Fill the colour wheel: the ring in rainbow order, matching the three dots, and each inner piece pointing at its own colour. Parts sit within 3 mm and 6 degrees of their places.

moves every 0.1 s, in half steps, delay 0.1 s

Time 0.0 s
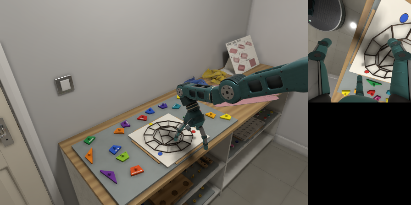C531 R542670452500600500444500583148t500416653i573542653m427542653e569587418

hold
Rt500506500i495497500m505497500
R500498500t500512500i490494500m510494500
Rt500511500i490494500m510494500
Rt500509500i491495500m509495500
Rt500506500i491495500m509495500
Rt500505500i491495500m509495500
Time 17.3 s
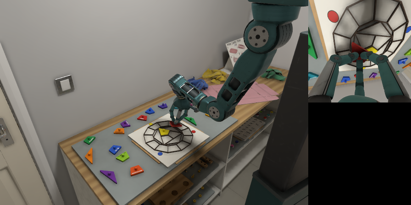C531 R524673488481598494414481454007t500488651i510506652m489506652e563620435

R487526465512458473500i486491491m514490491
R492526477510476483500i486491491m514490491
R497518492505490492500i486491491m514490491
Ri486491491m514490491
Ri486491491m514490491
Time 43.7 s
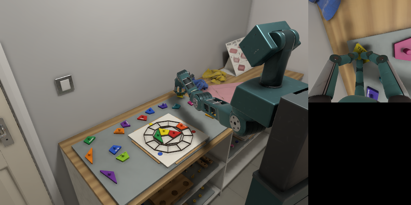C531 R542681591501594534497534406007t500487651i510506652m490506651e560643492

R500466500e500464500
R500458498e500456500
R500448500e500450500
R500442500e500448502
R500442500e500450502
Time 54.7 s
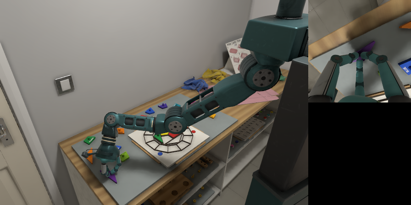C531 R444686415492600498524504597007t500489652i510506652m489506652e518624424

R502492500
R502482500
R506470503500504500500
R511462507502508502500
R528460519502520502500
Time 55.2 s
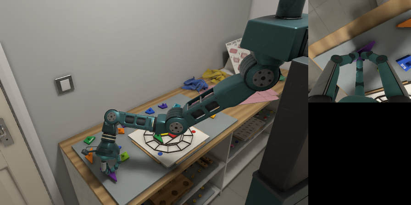C531 R445680416491600498526504596007t500489652i510506652m489506652e520626424

R547462532502530500500
R568472544500542500500
R579482553500550500500
R589490558498556498500
R593494563498560498500
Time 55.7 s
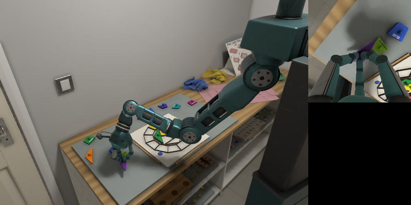C531 R463674428491600502560504580007t500489652i510506652m489506652e538641426

R597496565500562498500
R598496567500562498500
R600496567500564498500
R604496570500566498500
R604498570500566498500
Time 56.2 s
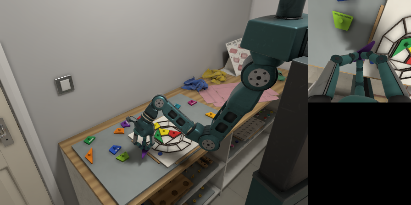C531 R488673446494600505594504534007t500489652i510506652m489506652e559651425

R604500572500566498500
R604502572500566498500
R602504572500566498500
R592510567500560498500
R581518558500552498500
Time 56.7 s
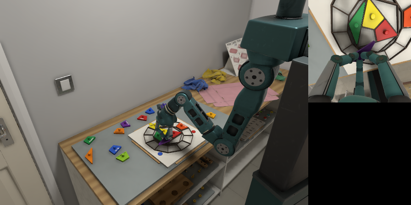C531 R514673464497600506597504477007t500489652i510506652m489506652e574655422

R557526539500536498500
R532530523500522498500
R513522511
hold
R500500502502500498500
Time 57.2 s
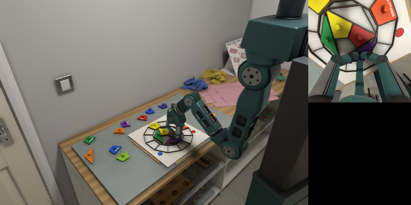C531 R523679470499600506591503459007t500489652i510506652m489506652e579655419

hold
hold
R498506500
R498512498502500502500
R500514498
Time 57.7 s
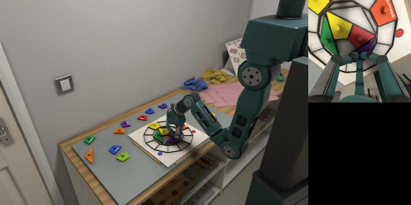C531 R522680470499600507591503459007t500489652i510506652m489506652e580655418

R500512498t500509495i488493492m512493493
R500510500t500503499i496498498m504498498
R500510500t500499500i501500500m499500500
R500508500t500499500m499501500
R500506500t500498500i501501500m499501500
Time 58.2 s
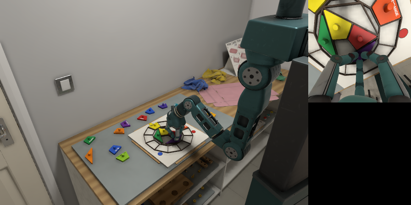C531 R523682470499600507591504459011t500487653i512507653m488507653e581656417

Rt500498500i502501500m498501500
Rt500494500i505503500m495503500
hold
Rt500496500m497502500
R500498500
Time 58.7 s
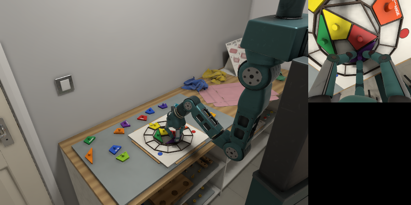C531 R522683470499600507591504459022t500481652i516509653m483510652e581656417

R500488500
R502476502
R507466517500502500500
R515462537500506502500
R526466569500512504500
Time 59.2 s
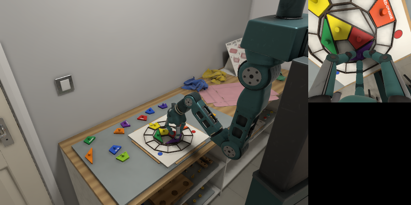C531 R523678472499600507591504458023t500481652i517510653m483510652e580655419

R537476598500518504500
R546486615500520504500
R549492621500522504500
R551494623502522504500
R549496623504522504500
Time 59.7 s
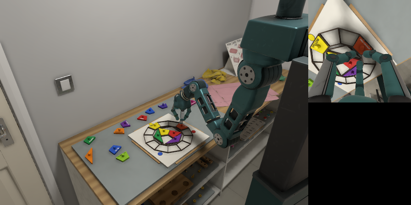C531 R535673502496600507581508442023t500481652i517510653m483510652e574652437

R549498623504522504500
R549500623504522504500
R547502623504522504500
R547504621504522504500
R545506619504522504500
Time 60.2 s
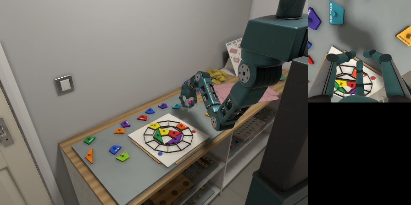C531 R547673534493599510568512428023t500481652i517510653m483510652e575644456

R546506615504522504500
R544508612504522504500
R540512608506520503500
R534516593506516503500
R527518575504514502500
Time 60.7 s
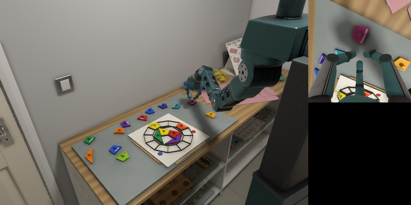C531 R557675562491599513554515417023t500481652i517510653m483510652e578630475

R517518552504510502500
R509516531502506500500
R503512512
hold
R498500500502500500500
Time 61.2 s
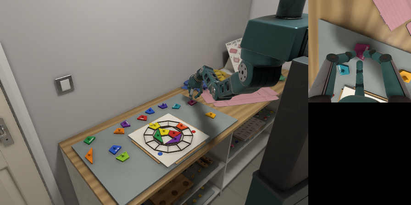C531 R560679570491599514549516414023t500481652i517510653m483510652e579623481

hold
R498502500
R498516500
R498530498t500503500i497498500m502499500
R498532498t500505500i495497500m504498500
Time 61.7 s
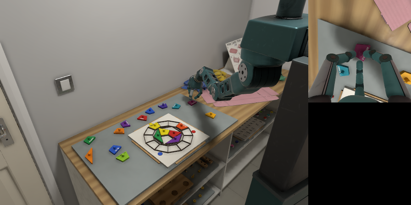C531 R560682570491599514549517415022t500481652i517510653m483510652e579623481

R500528500t500505500m504498500
R500516500t500505500i495497500m504497500
R500508500t500505500i495497500m504497500
Rt500503500i495497500m504497500
Rt500501500i498499499m501499500
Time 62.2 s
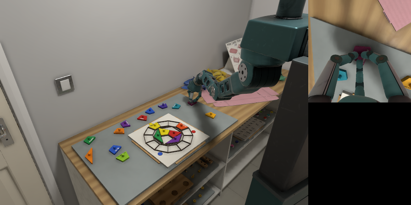C531 R560685570491599515549517415010t500487653i511506654m488507653e579623481

Rt500506497i492495495m507496496
Rt500511494i486492491m513493492
R500500500t500514492i482490488m516491489
R500492500t500510495i488493493m511494494
R500482498
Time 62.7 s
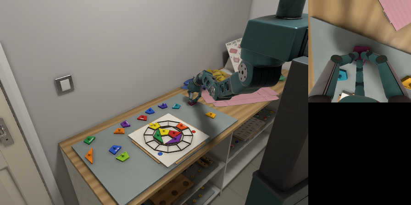C531 R560685570491599514549517415007t500488652i510506653m489506652e579623481

R499468494
R495460484500498500500
R489460461500494500500
R486464436498490500500
R480474412498486500500t500510495i486492492m512493493
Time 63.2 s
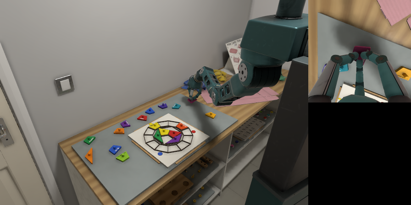C531 R558676562491599514552517416008t500488652i510506653m489506652e579631474

R477482400498484500500t500512494i485491490m514492491
R474490387498482500500t500513493i483490489m516491490
R472494383498482500500
R471496379496482498500
R471498379496482498500
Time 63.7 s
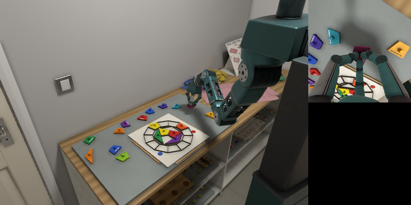C531 R552673533490599512564516425007t500489652i510506653m489506652e579646453

R471498377496482500500
R471498375496480500500
R471498373498480500500
R469500373498480500500
R470504371496480498500
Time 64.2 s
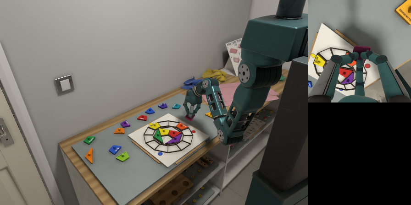C531 R546672501489599510576515437007t500489652i510506653m489506652e580654431

R469506375496480498500
R472512385498482500500
R477518400498484500500
R484526430498490500500
R489528461498494500500t500509496i488493493m510494494
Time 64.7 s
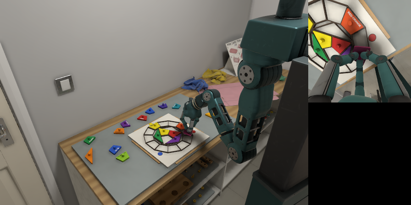C531 R540676474489599507584513448007t500489652i510506653m489506652e586656410

R495520484
hold
Rt500509495
hold
R500502500
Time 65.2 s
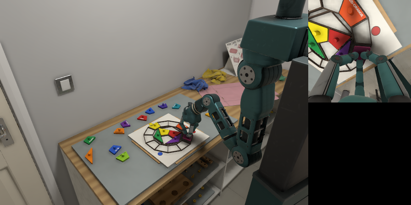C531 R539678472489599506585513449008t500488652i510506653m489506652e588655408

R500508500
R500514500
R500514500
R500512500t500507497i491494495m508495496
R500510500t500502499i497498499m503498499
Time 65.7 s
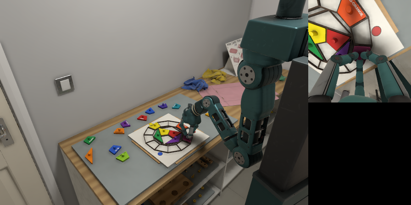C531 R539681472489599506585513449008t500488652i510506653m489506652e588655406

R500510500t500499500i501500500m499500500
R500508502t500499500m499501500
Rt500498499i501501499m498501499
R500502500t500498499i502501499m498501499
Rt500494500i506503500m495503500
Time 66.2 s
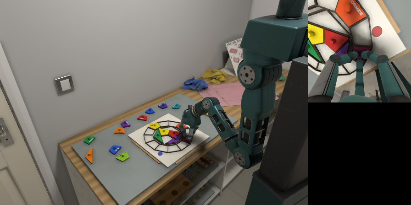C531 R539683472489599506585513449013t500485652i512507652m487508652e589655406

Rm496502500
hold
R500498500
R500488500
R500476502
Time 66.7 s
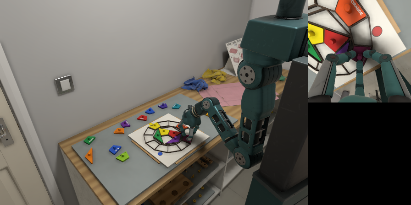C531 R539682472489599506585513449023t500480652i517510653m483510652e588655406

R499464516500502500500
R499460538500506500500
R495468572500510498500
R493478602498512498500
R491486620498514498500
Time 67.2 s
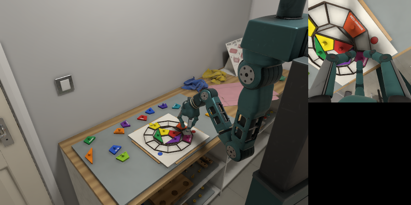C531 R538674485490599507582512444023t500480652i517510653m483510652e581655421

R490490628500514500500
R490494628500516498500
R493498626500516498500
R491500624500514498500
R491502624500514500500
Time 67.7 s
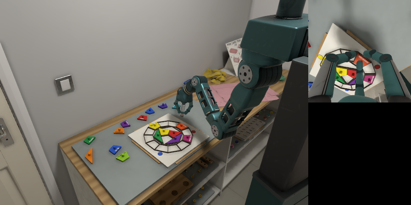C531 R535673518492600506574510433023t500480652i517510653m483510652e572648447

R491504620502514500500
R491508616502514500500
R492510612502514498500
R493512604500514498500
R492516590502512500500
